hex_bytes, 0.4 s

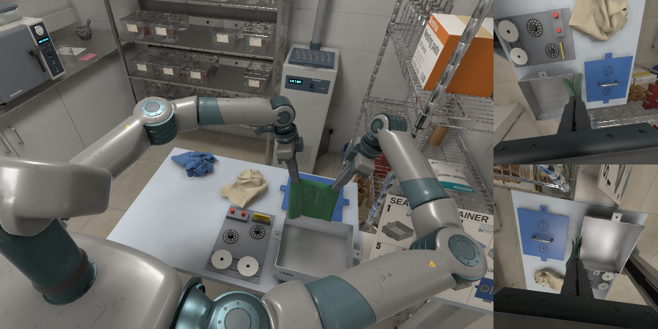R 306 664 625, -29 96 7, -25 -1 -97, 3. L 175 664 659, 28 96 -7, 25 0 97, 4. Base. Camera 912, 1 68 74, 100 -2 0

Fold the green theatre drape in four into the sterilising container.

98F7D57CF800800800F9769682B8B4800800800F89800800800
